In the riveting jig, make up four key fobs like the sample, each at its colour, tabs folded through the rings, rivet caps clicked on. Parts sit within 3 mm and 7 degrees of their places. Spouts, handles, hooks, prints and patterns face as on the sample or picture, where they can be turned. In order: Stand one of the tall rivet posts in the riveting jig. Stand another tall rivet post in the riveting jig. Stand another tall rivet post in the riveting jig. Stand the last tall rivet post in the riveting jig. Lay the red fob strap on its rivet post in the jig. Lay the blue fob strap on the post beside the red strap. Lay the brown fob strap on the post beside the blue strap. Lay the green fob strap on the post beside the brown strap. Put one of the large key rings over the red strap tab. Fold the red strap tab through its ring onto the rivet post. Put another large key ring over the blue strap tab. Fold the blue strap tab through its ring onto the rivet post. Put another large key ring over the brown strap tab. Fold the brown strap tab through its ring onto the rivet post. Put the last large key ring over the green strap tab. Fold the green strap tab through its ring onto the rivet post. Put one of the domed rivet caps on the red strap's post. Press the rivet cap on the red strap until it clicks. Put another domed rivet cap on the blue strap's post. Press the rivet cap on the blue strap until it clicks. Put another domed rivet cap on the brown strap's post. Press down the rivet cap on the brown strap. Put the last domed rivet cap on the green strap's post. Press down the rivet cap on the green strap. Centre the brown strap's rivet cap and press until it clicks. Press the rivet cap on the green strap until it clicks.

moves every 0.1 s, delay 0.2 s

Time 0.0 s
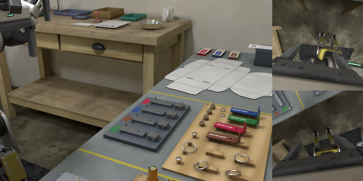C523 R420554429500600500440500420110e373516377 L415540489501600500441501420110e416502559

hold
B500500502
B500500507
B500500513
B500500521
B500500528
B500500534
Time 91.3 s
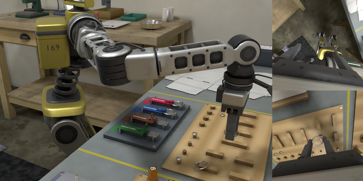C523 R554596412500600499454499411036e483551411 L465540596500600501526501404110e411502641

R456501538
R456501537
R457500538
R457500538e470500499
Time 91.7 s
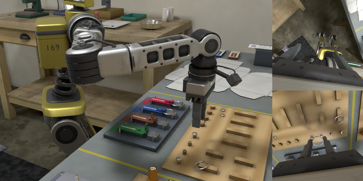C523 R536596428501600499454500411036e467549408 L465540597500600501526501404110e411502641

R457501537e474501501
R461502533e476501501
R468503528e481500501
R479507518
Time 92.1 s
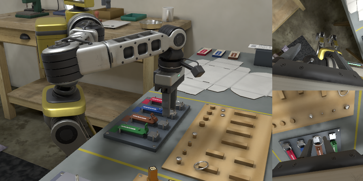C523 R518596443501600499454500411036e455549409 L465540597500600501526501404110e411502641

R490511509
R497508503
R499503501
hold
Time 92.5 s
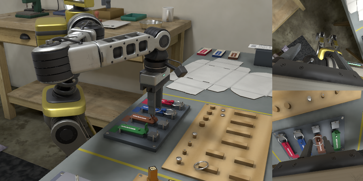C523 R513600448500600500454500411036e452549409 L465540596501600501526501404110e411502641

hold
hold
R500502500
R500504500
R500506500
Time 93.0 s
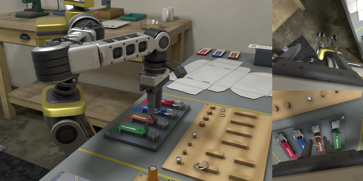C523 R512600448500600500454500411036e452549409 L465540597501600501526500404110e411503641

R500508500
R502509499
R504510497
R505510497
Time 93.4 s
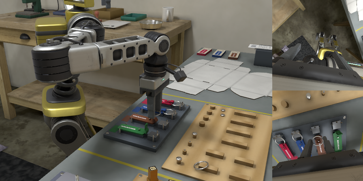C523 R513603448500600500454500411036e452548409 L465540597501600501526500404110e411503641

R506509497
R506507497
R505506497
R503504498
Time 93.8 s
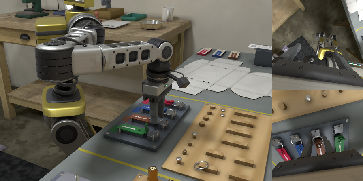C523 R515607446500600500454500411036e453548409 L465540597501600501526500404110e411503641

R502503499
hold
R501501500500500500510
R500500500500500500509
